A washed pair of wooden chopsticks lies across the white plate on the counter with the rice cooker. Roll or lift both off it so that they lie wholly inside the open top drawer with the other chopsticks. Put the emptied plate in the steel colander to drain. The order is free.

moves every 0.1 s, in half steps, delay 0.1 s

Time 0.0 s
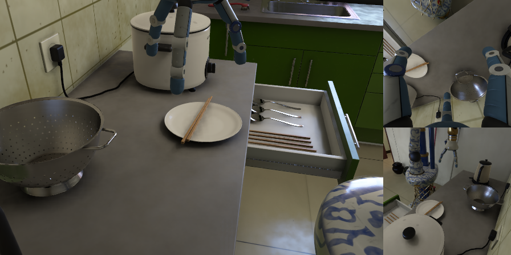C532 R499549367500600500405500468142t500418647i571541647m429541647e578483350

hold
R501504510500502500500t500506500i495497500m505497500
R503512524500506500500t500512500i490494500m510494500
R505522544500512500500i490494500m510494500
R508532565500518500500t500509499i491495499m509495499
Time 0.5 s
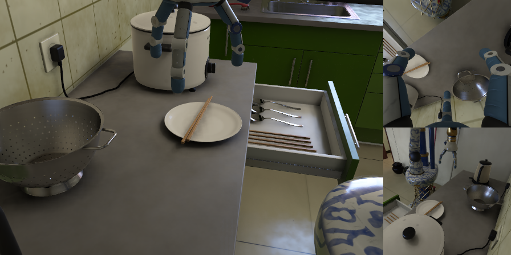C532 R500551371500600499404500471131t500427647i564537647m437537647e578484351

R508538579500520500500t500506500i491495500m509495500
R510544587500522500500t500505500i490495500m510495500
R509544589503524501500t500506500i490494500m510494500
R511546591502524499500t500507500i490494500m510494500
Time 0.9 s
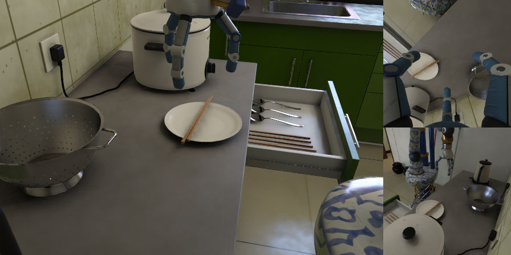C532 R501560388500600499401500487108t500435647i553531647m447531647e575486356

R511546589500524500500t500508500i490494500m510494500
R509544589501524502500t500508500i490494500m510494500
R511546589503522501500t500508500i490494500m510494500
R510550587502522499500t500508500i490494500m510494500
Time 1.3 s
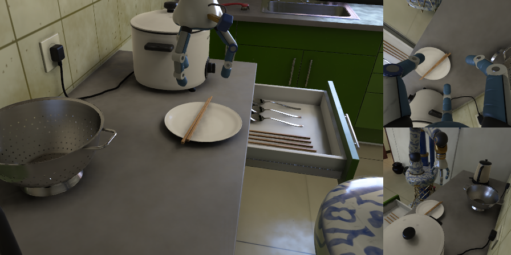C532 R503570408500600499400500505084t500444647i541524647m459524647e570490365

R510556585502522499500t500509500i489494500m511494500
R508560581503520501500t500509500i494497500m505497500
R509562575503516501500t500512500i495497500m505497500
R507564571503514501500t500512500i497498500m503498500
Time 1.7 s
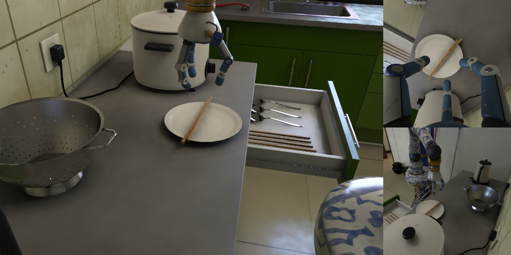C532 R504583426500600500402500520062t500455647i531518647m469518647e565497375

R505558557500512500500t500505500i498499500m502499500
R504544541500508500500t500507498i488493496m512493496
R504528526503506501500t500503500i499499500m501499500
R502516514t500506499i494497498m506497498
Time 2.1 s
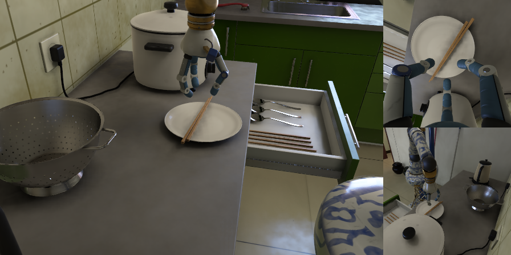C532 R505594438500600499404501528045t500465646i524514645m475514645e561505384

Rt500512497i489494496m511494496
R501502502500500500500t500501501i504502501m497502501
hold
Rt500494502
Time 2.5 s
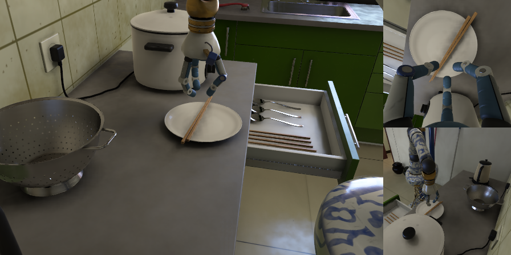C532 R505595439500600500404500529035t500472645i521512645m479512645e560507385

hold
Rm498501500
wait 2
R498516501
R496534501
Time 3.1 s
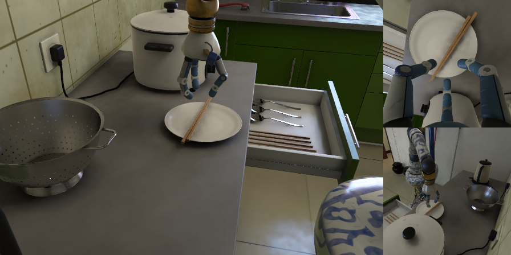C532 R505595439500600500404500529048t500468647i528516647m472516646e560507385

R494554502
R494564502
R496556501
R500542500
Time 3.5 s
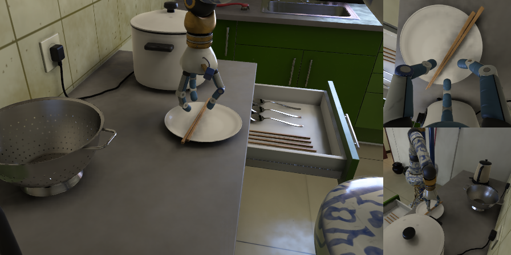C532 R504606439500600500404500529048t500468647i528516647m472516646e558511388

R501526497
R500514500
R500504500
hold
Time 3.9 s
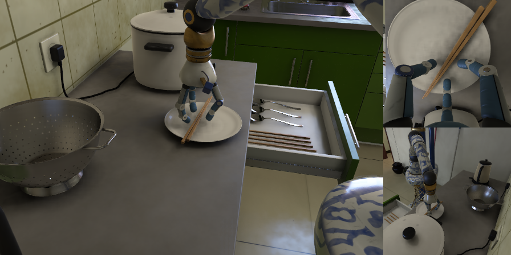C532 R504613439500600500404500529048t500468647i528516647m472516646e557513389

R500500500
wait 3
Rt500505500i496498500m504498500
R500500500
R500502500t500505500i496498500m504498500
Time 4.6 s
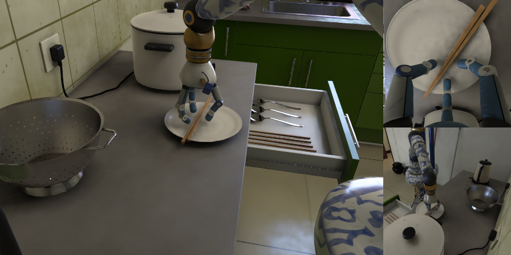C532 R504613439500600500404500529045t500470647i527515647m474515646e557513389

Rt500505500i496498500m504498500
R502502499t500505500i496498500m504498500
Rt500505500i496497500m504498500
Rt500505500i496497500m504497500
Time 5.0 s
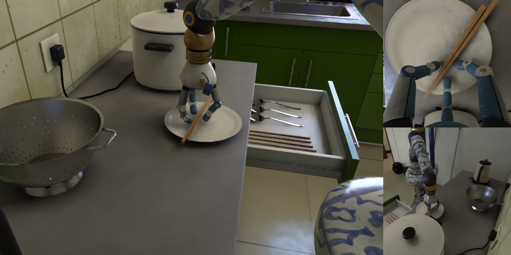C532 R504613439500600500404500529034t500476647i522513647m478513646e556513390

R502498499t500505500i496497500m504497500
Rt500505500i495498500m504497500
R502500499t500505500i495498500m504498500
R502500499t500505500i495498500m504498500
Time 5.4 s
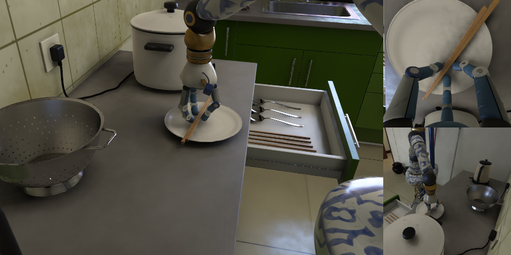C532 R504613439500600500404500529022t500482647i517510647m483510646e557513389

Rt500505500i495497500m504498500
Rt500500499i495497500m504497500
Rt500499499i494496499m500500499
Ri494496499m500500499
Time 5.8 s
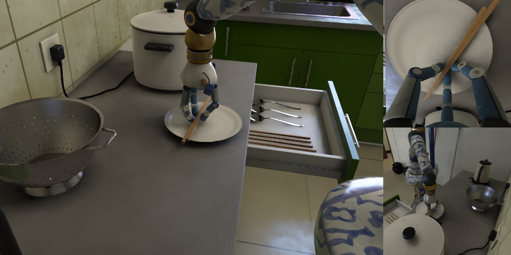C532 R505613439500600500404500529017t500484647i514509648m485509647e557513389

Ri494496499
Rt500504499i497497498m504497499
Rt500507497i494496496m509494497
Rt500510496i492494494m512493495
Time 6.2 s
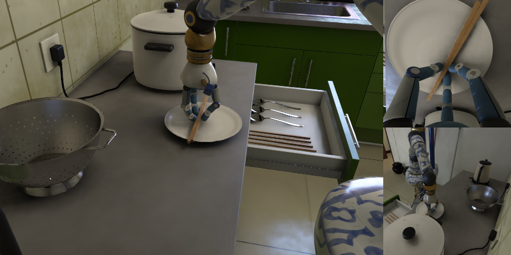C532 R505613439500600500404500529014t500483647i509506647m486508646e557513389

Rm510494495
Rt500510496i493493495m507495496
Ri494492495m505494496
hold
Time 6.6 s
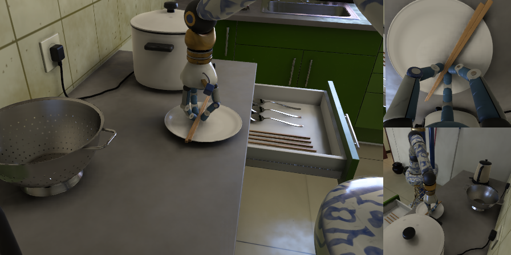C532 R505613439500600500404500529009t500484646i508506646m490507645e557513389

Rt500509496
Ri495492496m505494497
hold
R502490499498498501500i496491496m504494497
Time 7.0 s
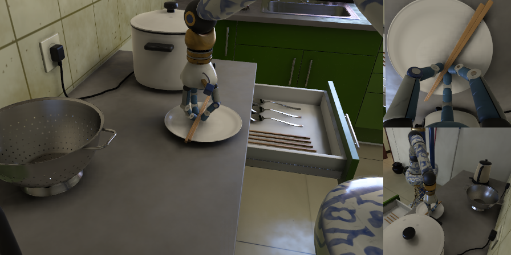C532 R505613439500600500404500529009t500484647i508506645m490507645e557513389

R506474498498494501500
R519460500500486500500m504493497
R540450502497478499500t500510495
R564458505495470497500i496491496
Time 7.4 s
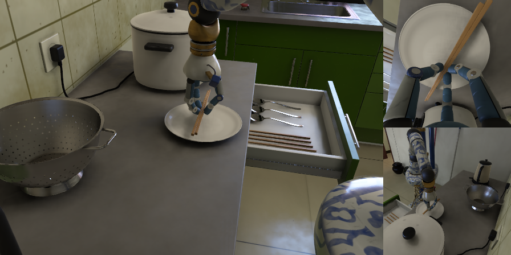C532 R507607439500600499402500521009t500483647i508505645m490506645e559510389

R584478507495466497500i497491497
R593494509493466498500m504494497
R592498507493466498500
R595500508493464498500m503494497
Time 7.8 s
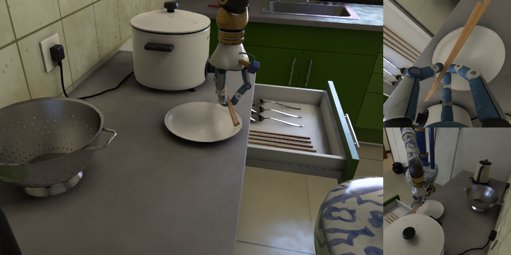C532 R526603441502600495400501497010t500483647i509505646m490506645e570503389

R592500507493464498500t500511495i496492496
R593500509493464498500m503493497
R593500509493464498500
R593500509495466497500m502493498
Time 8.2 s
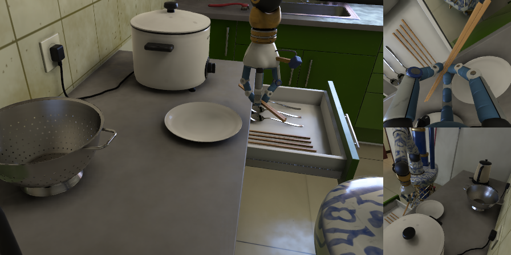C532 R546603443504600492405501470010t500483647i508505646m490506645e581500390

R592500507495466497500
R588504506492464496500
R578512507492464494500i497492497m503493497
R565524507489466493500e512512517
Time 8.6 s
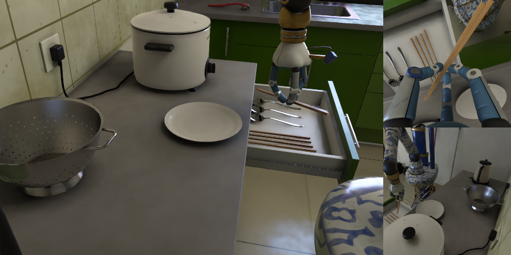C532 R565604445508599489416501446010t500483647i508505646m489505645e590498391

R552532507489468491500
R538540507488468489500
R529548506488468487500
R516554503490468488500
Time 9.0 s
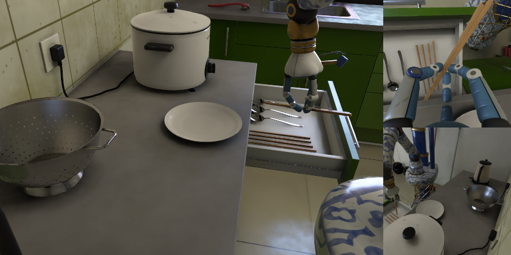C532 R576611447518597483432500427010t500483647i508505646m489505645e592502396

R503558503493468492500t500512494
R488558502499466496500
R473560502503466503500
R463556501506468513500
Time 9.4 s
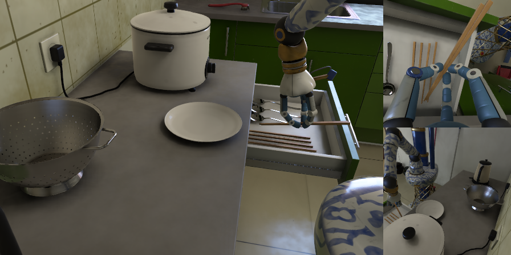C532 R576624447527595485452500412010t500483647i508505646m489505645e588510402

R457550503508472519500
R458550500510474524500
R465554501510478526500
R477550501510482524500
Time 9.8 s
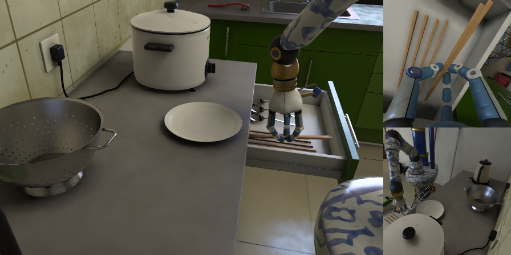C532 R567636448515599495472499404010t500483647i508505646m489505645e588513405

R487542500507488521500
R494530500505494515500
R500520500503498510500
R500508500502498506500
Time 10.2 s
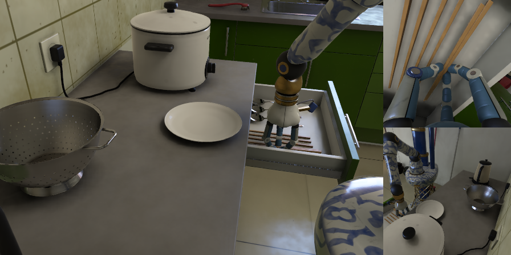C532 R564644448502600500480500402010t500483647i508505646m489505645e592517409

hold
R500500500
hold
Rm502493498
hold
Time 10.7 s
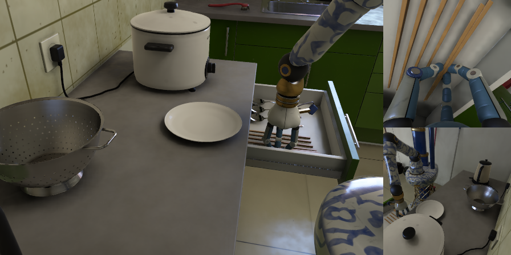C532 R564645448500600500480500402010t500483647i508505646m489505645e593517409

hold
Rm503493497
Rt500508496i497495498m502495498
R500504500t500502499i499498499m501499499
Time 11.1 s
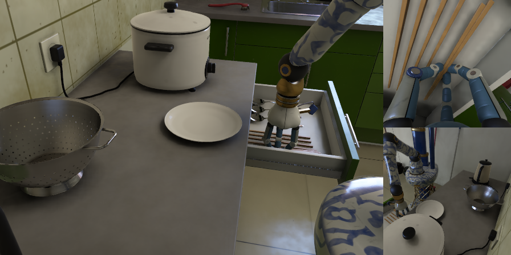C532 R564645448500600500480500402010t500483647i508505646m489505646e593517409

R500506500t500499500i501500500m499500500
R500504500t500499500i502500500m498501500
Rt500499500i502501500m498501500
Rt500498500i503501500m497501500
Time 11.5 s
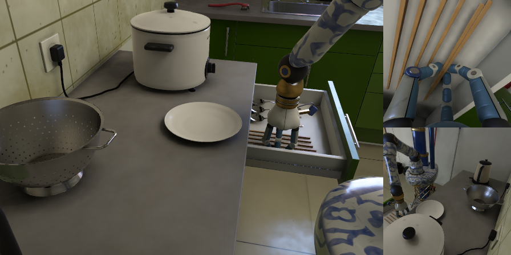C532 R564646448500600500480500402013t500481647i509506646m488506646e593518410

Rt500496499i507504500m494503500
Ri508504500
Rt500499500m496503501
Rt500501500i504502501
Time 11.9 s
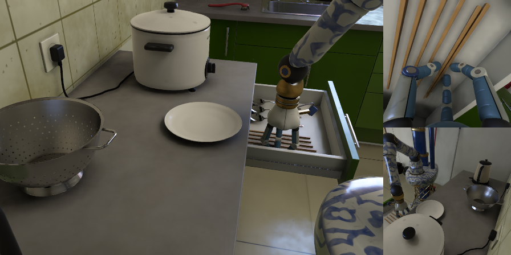C532 R564646448500600500480500402024t500477646i515509646m483509646e593518410

Rt500500501i504502501m497502501
R500486500t500493500i508504500m493505500
R500466500t500488500i512507500m488507500
R502438499500502500500t500483500i515509500m485509500
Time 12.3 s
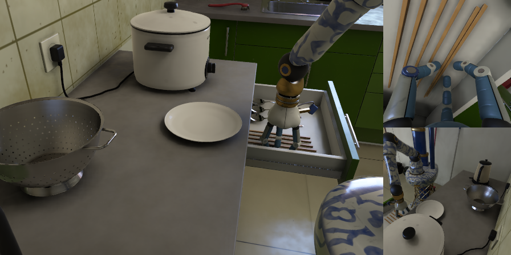C532 R564644448500600500480500402034t500474647i521512646m479512646e593517409

R502414499500506500500t500485500i514508500m486508500
R500400500500516500500
R500402500498526501500
R497410499498534501500
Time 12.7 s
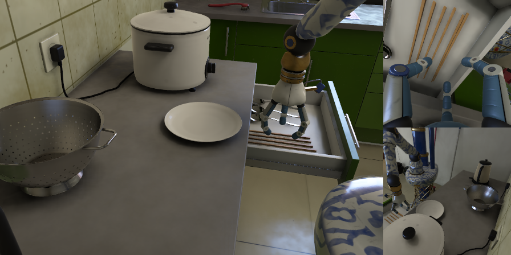C532 R564625448500600501472501404068t500458647i536521647m464521646e596507401

R496416499498538501500
R487426498500538500500
R479440498500538500500
R465456496498538501500
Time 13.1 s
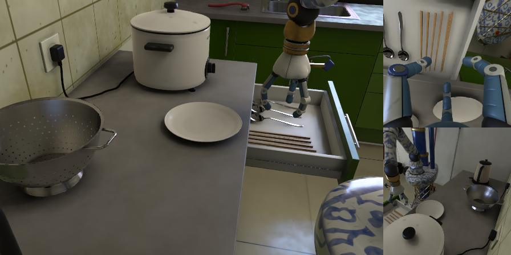C532 R562608447500600501447501415070t500457647i537521646m463521646e597498392

R454470493498538501500
R443484492500538500500
R434496491500538500500
R428502491500538500500
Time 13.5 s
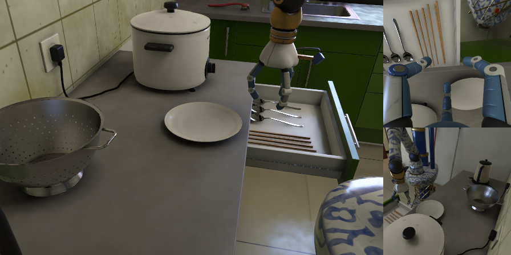C532 R551603446500600500425500434070t500457647i537521646m463521646e591496389

R427502489500538500500
R429500488500538500500
R432502490501536502500
R439502492501532502500
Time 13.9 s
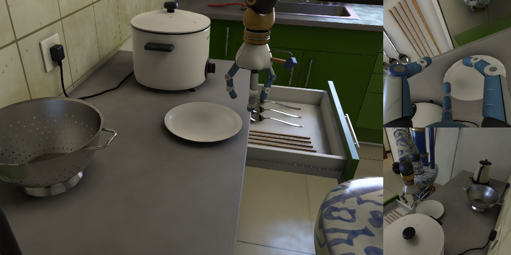C532 R536603443501600500409501458070t500457647i537521646m463521646e582499389

R451500492500526500500
R469502495500516500500
R483500499501508502500
R494500500
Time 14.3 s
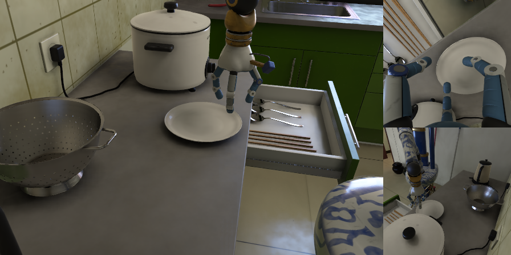C532 R527603441501600500403501474070t500457647i537521646m463521646e575501390

R497500499
R499500498500500500500
R500498500
hold
hold
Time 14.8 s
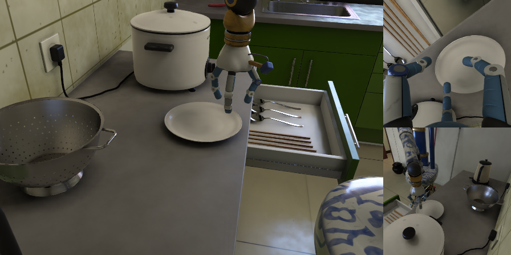C532 R526603441500600500403500475070t500457647i537521646m463521646e575502389

R500516500
R500532500
R498546501
R499550498
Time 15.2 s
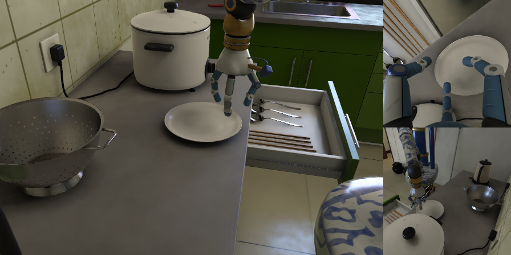C532 R526607441500600500403500475070t500457647i537521646m463521646e574503391

R500540500
R503524501
R513512500
R523504499
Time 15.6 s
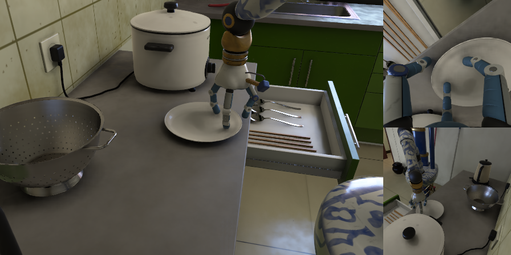C532 R526615441500600500403500475070t500457647i537521646m463521646e572506393

R538500501
R551500501499500503500
R558500503497500509500
R559502502497500516500
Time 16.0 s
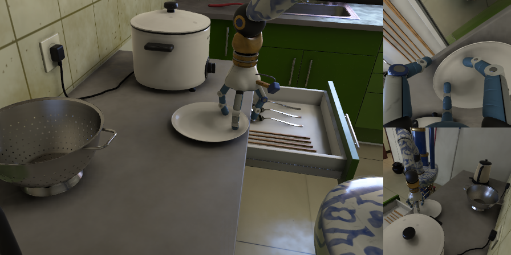C532 R533616442499600500403499475070t500457647i536522646m463522646e577504393

R553504502495500518500i501499501
R544502501497500516500i502499501
R532502501497500509500
R519502500497500505500
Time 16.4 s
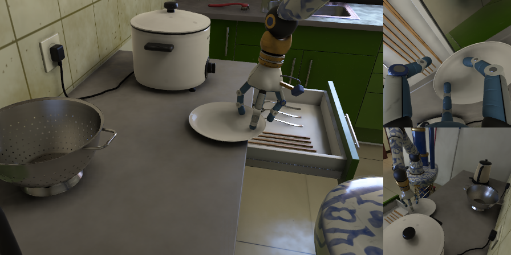C532 R544616442487599497404487475070t500457647i537523647m463522646e589501395

Ri501498500e502500499
hold
hold
hold
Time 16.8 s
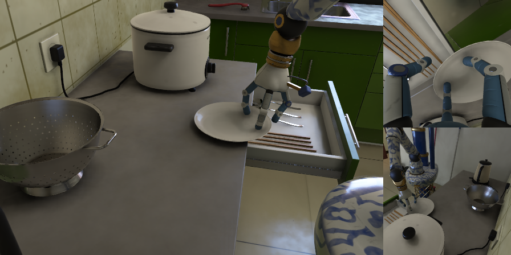C532 R546616442485599495404484476070t500457647i538522647m463521646e591501395

hold
R500502500500500508500t500505500i495497500m504498500
R500502500499500517500
R500504500497500524500t500505500i495498500m504498500
R500506500494500527500t500506500i495498500m504498500
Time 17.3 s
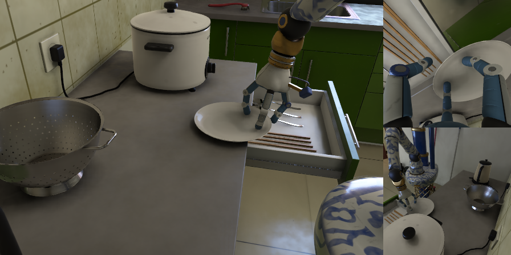C532 R546616442479598495405478476064t500460647i536520647m465520646e594501395

R502506499492500530500t500506500i495498500m504498500
R503504501493500531500t500506500i495498500m504497500
R503504501494500535500t500506500i495497500m504497500
R501504502492500536500t500506500i495497500m504497500
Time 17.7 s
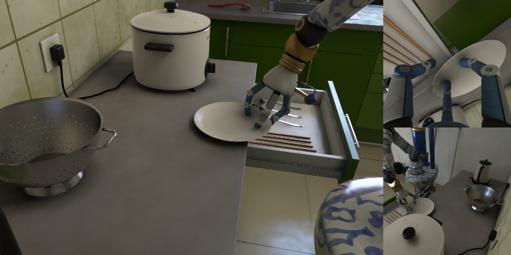C532 R546617442459591490412458478053t500467647i531518647m469518646e607506400

R503504501490500536500t500506500i495497500m504498500
R502504499492500536500t500506500i495497500m504498500
R502502499492500536500t500506500i495497500m504498500
R500502500492500536500t500506500i495497500m504498500
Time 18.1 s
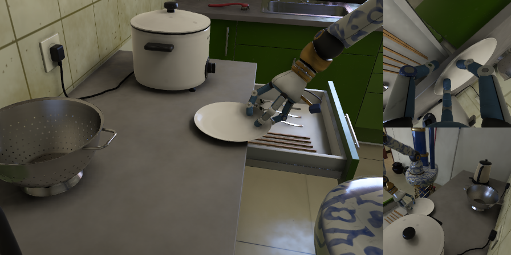C532 R545618442437576484426435481041t500474647i525514647m474515646e623516405

R501502502493500531500t500506500i495497500m504498500
R503502501494500527500t500506500i495497500m504498500
R500500500495500525500t500506500i495497500m504498500
R500500500496500520500t500506500i495497500m504498500
